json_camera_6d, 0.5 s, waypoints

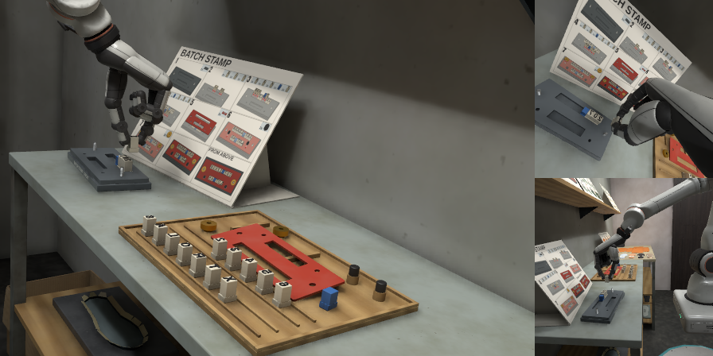R -261 -82 1206, -11 96 26, 84 -5 54, 0, tips 29 49 176, 30 83 178, 7 58 91, -14 54 83, -30 53 77. Base. Camera 388, 12 -95 -27
{"arm": {"position": [-0.261, -0.082, 1.206], "rotation": [-0.532, -0.277, 0.800, 0.839, -0.049, 0.541], "gripper": 0.000, "thumb": [0.029, 0.049, 0.176], "index": [0.030, 0.083, 0.178], "middle": [0.007, 0.058, 0.091], "ring": [-0.014, 0.054, 0.083], "little": [-0.030, 0.053, 0.077]}, "base": [0.000, 0.000, 0.000]}

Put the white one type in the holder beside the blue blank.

{"arm": {"position": [-0.316, -0.082, 1.297], "rotation": [-0.514, -0.294, 0.806, 0.849, -0.044, 0.526], "gripper": 0.000, "thumb": [0.030, 0.054, 0.175], "index": [0.030, 0.078, 0.177], "middle": [0.007, 0.058, 0.091], "ring": [-0.014, 0.054, 0.083], "little": [-0.029, 0.053, 0.078]}, "base": [0.000, 0.000, 0.000]}
